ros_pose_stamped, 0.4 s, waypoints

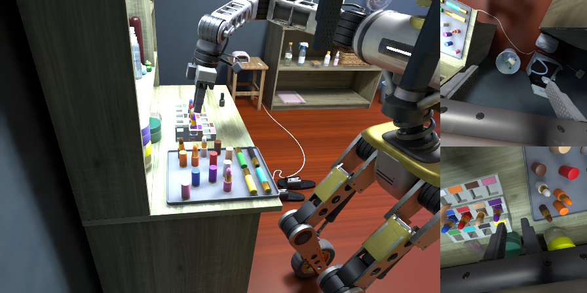R 480 -271 129, 18 -3 -98, 18 98 0, 25. L 460 241 406, 0 0 -100, 0 100 0, 110. Base. Camera 680 458 469, -30 -79 -53, -94 33 5
right_pose: {position: {x: 0.4799, y: -0.2708, z: 0.1288}, orientation: {x: 0.089, y: 0.992, z: -0.008, w: 0.090}}
right_gripper: {position: 0.0247}
left_pose: {position: {x: 0.4596, y: 0.2409, z: 0.4064}, orientation: {x: 0.000, y: 1.000, z: 0.000, w: 0.000}}
left_gripper: {position: 0.1100}
base: {forward: 0.0000, left: 0.0000, turn_left: 0.000}

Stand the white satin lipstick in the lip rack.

right_pose: {position: {x: 0.4790, y: -0.2019, z: 0.1034}, orientation: {x: 0.089, y: 0.992, z: -0.007, w: 0.089}}
left_pose: {position: {x: 0.4597, y: 0.2408, z: 0.4066}, orientation: {x: 0.000, y: 1.000, z: 0.000, w: 0.000}}
base: {forward: -0.0001, left: 0.0000, turn_left: 0.000}
